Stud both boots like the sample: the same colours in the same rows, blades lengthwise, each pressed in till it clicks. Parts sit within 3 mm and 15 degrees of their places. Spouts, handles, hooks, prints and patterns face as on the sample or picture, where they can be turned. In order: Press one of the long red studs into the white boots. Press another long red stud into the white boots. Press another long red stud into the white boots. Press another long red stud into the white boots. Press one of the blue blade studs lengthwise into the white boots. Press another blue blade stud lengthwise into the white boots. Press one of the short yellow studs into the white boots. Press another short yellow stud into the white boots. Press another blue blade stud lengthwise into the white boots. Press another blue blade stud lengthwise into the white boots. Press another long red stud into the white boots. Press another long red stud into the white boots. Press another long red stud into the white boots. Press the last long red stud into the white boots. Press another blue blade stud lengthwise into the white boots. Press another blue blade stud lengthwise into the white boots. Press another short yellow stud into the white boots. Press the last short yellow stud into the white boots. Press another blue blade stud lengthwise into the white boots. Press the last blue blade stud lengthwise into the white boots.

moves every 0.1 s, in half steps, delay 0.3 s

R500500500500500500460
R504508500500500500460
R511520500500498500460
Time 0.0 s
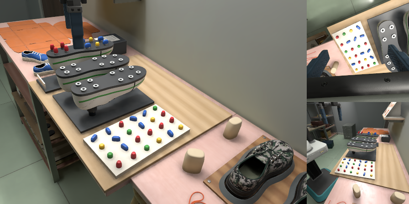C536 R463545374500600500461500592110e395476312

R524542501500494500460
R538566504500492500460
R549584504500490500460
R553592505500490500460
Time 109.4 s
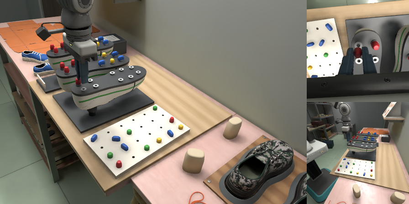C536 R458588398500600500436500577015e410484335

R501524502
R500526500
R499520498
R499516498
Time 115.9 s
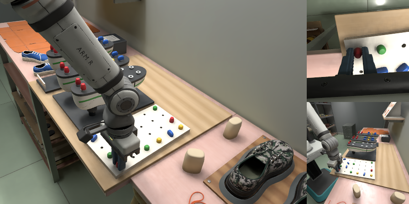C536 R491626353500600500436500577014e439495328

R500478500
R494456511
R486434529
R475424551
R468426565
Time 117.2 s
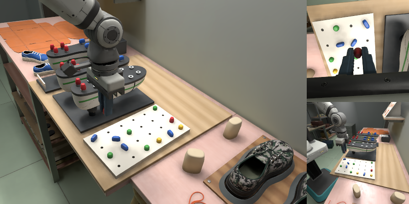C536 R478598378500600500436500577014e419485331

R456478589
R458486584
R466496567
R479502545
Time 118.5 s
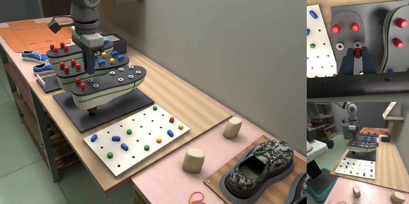C536 R460588412500600500436500577014e413488344

R500516500
R500516500
R500516500
R500516500
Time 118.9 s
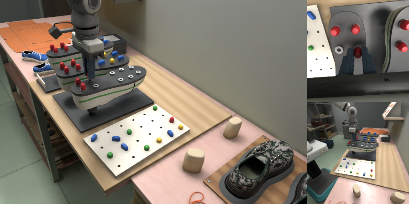C536 R460592412500600500436500577014e414489345

R500522500
R499528498
R499536498
R499542498
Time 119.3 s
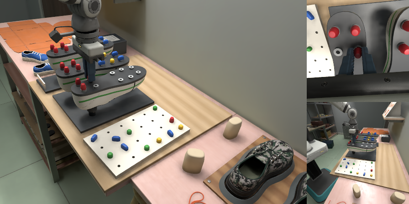C536 R460595412500600501436500577014e415490346

R500542500
R500540500
R500528500
R502514499
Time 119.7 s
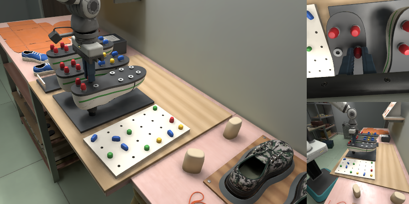C536 R460595412501600501436500577014e415490347

R502504499
R500496500
R500494500
hold
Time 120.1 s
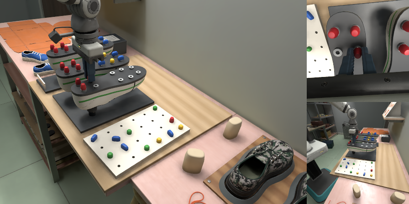C536 R460595412501600501436500577014e415490346

hold
R500500500
hold
hold
hold
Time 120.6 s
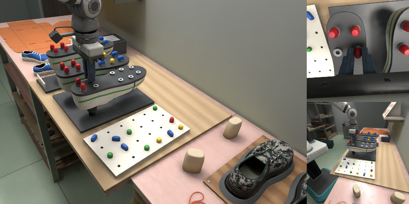C536 R460595412500600500436500577014e415490346

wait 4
R500500500500500500510
hold
hold
hold
R500496500
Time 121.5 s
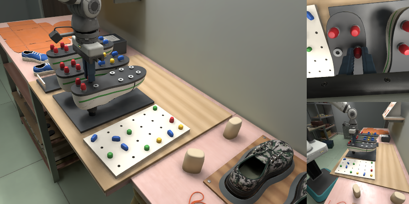C536 R460595412500600500436500577014e415490346

R500482500
R504462499
R516436498
R535422495
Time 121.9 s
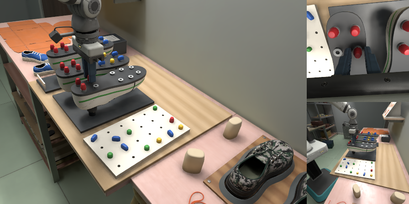C536 R460595412500600500436500577024e415490346

R564432492
R590460488
R606496486
R609522487
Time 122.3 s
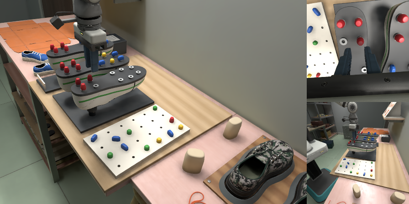C536 R464583412500600501436500577024e414488343

R604540486
R600552486
R594560486
R590566488
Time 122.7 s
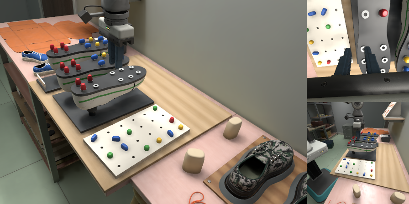C536 R484580409500600500436499577024e424493345

R586570489
R584576488
R582580489
R577580489
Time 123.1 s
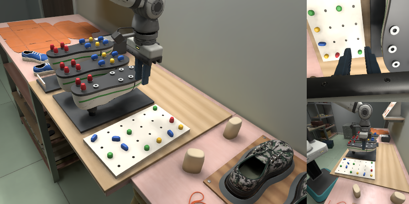C536 R504592407500600500436500577024e438504349

R567576490
R555566493
R539548495
R522530496
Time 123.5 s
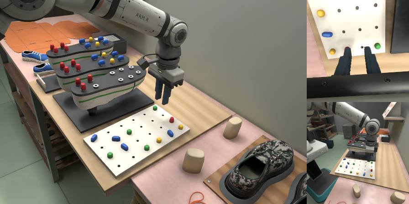C536 R521608405500600500436500577024e451519352

R508512499
hold
R500498500
hold
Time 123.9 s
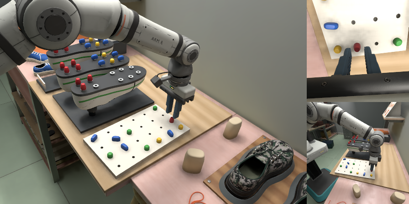C536 R530619403500600500436500577024e458530354

hold
R500518500
R500534500
R500536500
R500520500
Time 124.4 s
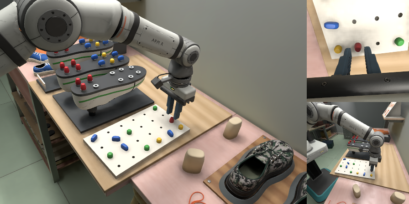C536 R531619403500600500436500577024e458530354

R499506498
R500502500
hold
R500500500500502500476
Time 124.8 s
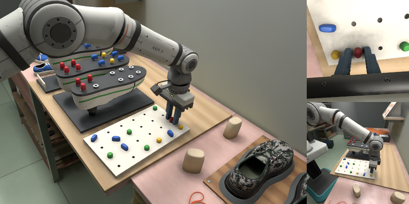C536 R531625403500600500436500577024e460533354

hold
hold
R500498500
R500496500
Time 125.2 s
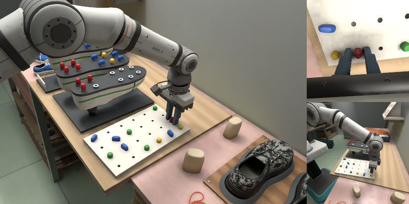C536 R531625403500600500437500577018e460533354

R500484500
R497468499
R483444500
R462426502
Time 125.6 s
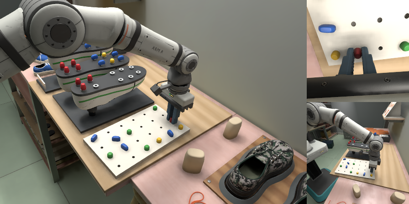C536 R531625403500600500437500577014e460533354

R441420502
R427426501
R419434502
R415440502
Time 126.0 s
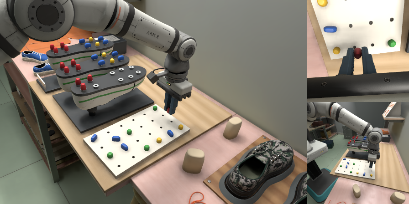C536 R526613404500600500437500578014e456525353

R408446502
R406452503
R405458504
R402464502
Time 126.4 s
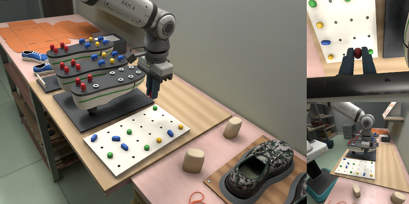C536 R509600404501600500437500578014e443509350

R400468503
R400474503
R406482503
R416488501
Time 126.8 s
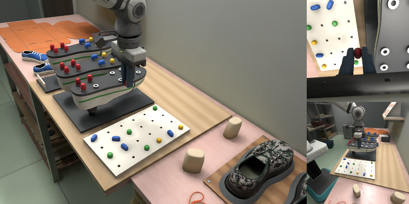C536 R488592404501600500437500578014e430496346

R440494500
R463498500
R485500500
hold
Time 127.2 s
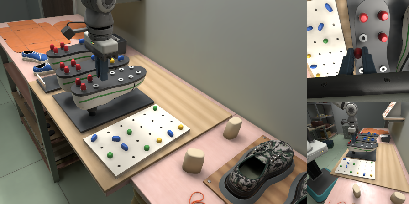C536 R470588404500600500437500578014e418489341

hold
hold
R498512501
R498524501
R500526500
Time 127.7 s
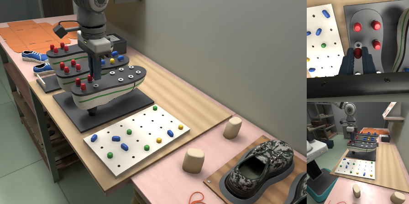C536 R466588404500600500437500578014e415487340

R499520498
R499516498
R500514500
R500514500
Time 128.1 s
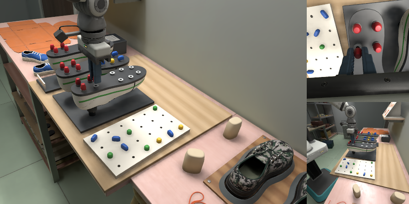C536 R466592404500600500437500578014e416488342

R500516500
R500518500
R500526500
R499534498
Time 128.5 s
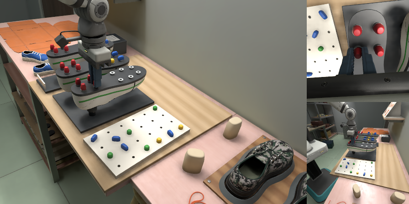C536 R466595404500600500437500578014e417489343

R499540498
hold
R499536498
R499524498
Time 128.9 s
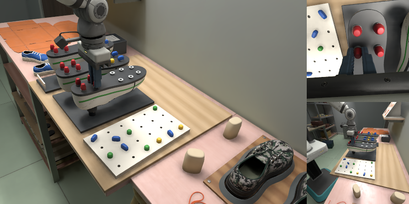C536 R466595404501600501437500578014e417489343

R499510498
R499500498
R499494498
R499492498
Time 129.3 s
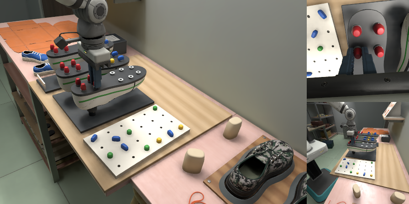C536 R466595404501600501437500578014e417489343

hold
hold
R499498498500500500500
hold
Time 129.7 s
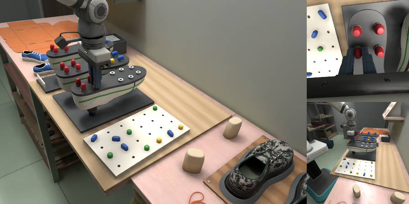C536 R466595404500600501437500577014e417489342

hold
hold
R500500500
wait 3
R500500500500500500510
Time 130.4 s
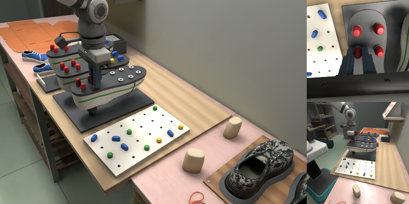C536 R466595404500600501437500577014e417489342

hold
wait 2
R500496500
R500484500
R500466500498500501500
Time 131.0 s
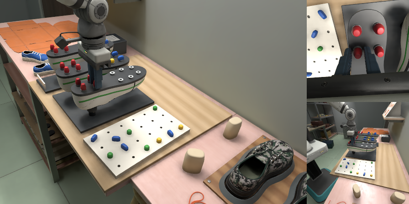C536 R466595405500600501437500577024e417489343

R501438497
R502426488498496501500
R504444466500488500500
R505480447500480500500
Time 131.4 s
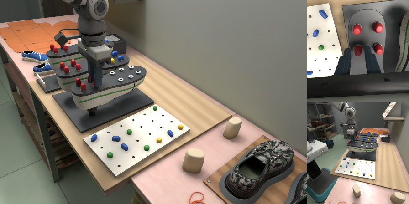C536 R466592405500600500437500577024e416488342

R506530439500476500500
R505566442500472500500
R504588445500472500500
R503590449500472500500
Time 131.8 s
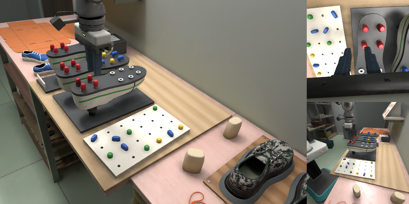C536 R467581398500600500431500572024e412484335

R502590452498472501500
R503588454500472500500
R505582457500474500500
R502570462500478500500
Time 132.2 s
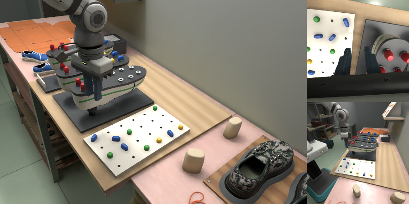C536 R468597387500600500418500557024e415485334

R500550474500484500500
R500530485500490500500
hold
R499502498
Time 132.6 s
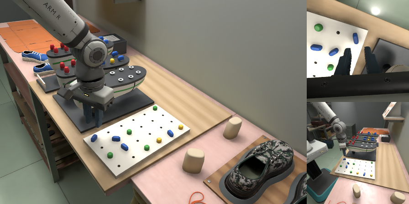C536 R469614378500600500409500541024e422488336

R500500500
hold
hold
hold
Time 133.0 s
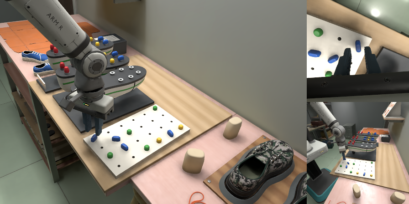C536 R469618376500600500407500537024e424490337

R498520501500498500500
R499540503
R501540502
R500522500
R499508498
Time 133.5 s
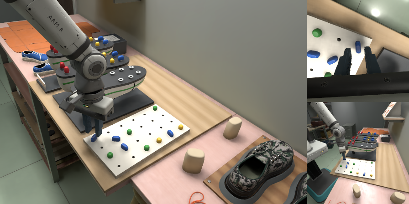C536 R469621376500600500407500536024e425490338

hold
hold
R500498500500500500476
hold
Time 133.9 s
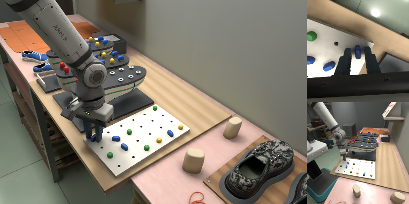C536 R469626376500600500407500536024e428493340

hold
hold
hold
hold
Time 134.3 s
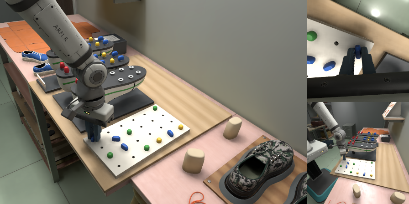C536 R469625376500600500407500536012e428493340

R500498500
R500484500
R501464502500504500500
R502434510500510500500
R504410520500516500500
R505396535500522500500
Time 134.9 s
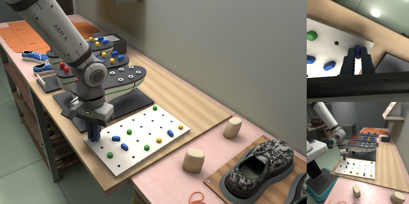C536 R469624376500600500407500536011e427492340

R505394545500524500500
R509400561500524500500
R512410573500522500500
R513428587500522500500
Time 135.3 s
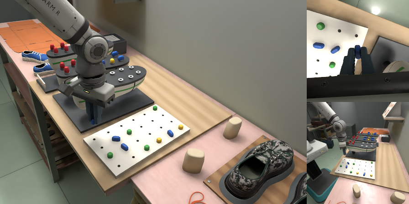C536 R470608380500600500411500546011e420487334

R515444597500524500500
R515468608500524500500
R517488612500522500500
R516510605500520500500
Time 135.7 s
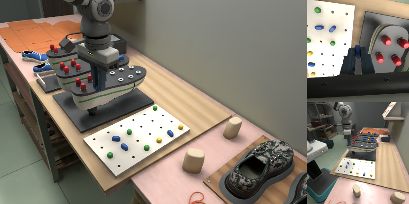C536 R472588395500600500420500560011e416486336

R514520589502518499500
R508522564502514499500
R505516539502510499500
R503508518
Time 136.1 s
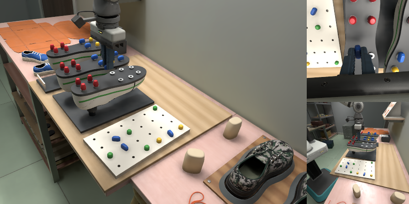C536 R475585417500600499431501572011e421494349

hold
hold
hold
hold
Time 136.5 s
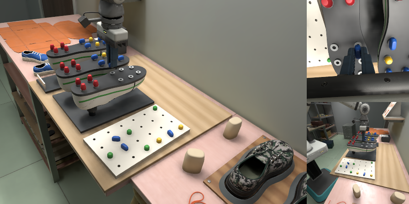C536 R476588427500600500437500577011e424500356

R500512500
R500522500
R500526500
R499520498
R499516498
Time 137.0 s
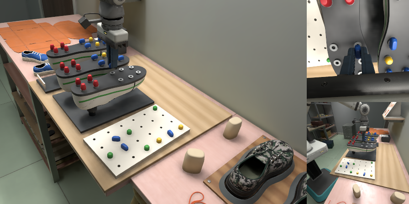C536 R476590427500600500437500577011e424500357

R500514500
R500518500
R500518500
R500528500
